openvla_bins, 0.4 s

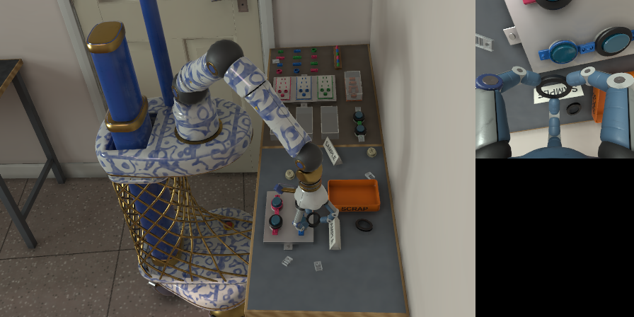R 214 175 1595, 14 71 69, 72 -55 42, 42, tips 0 -30 132, 25 12 132, -25 14 133. Base. Camera 2035, -11 -74 -67

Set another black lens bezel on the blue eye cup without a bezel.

115 120 143 125 101 104 47 128 128 128 128 129 129 128 128 128 128 128 128
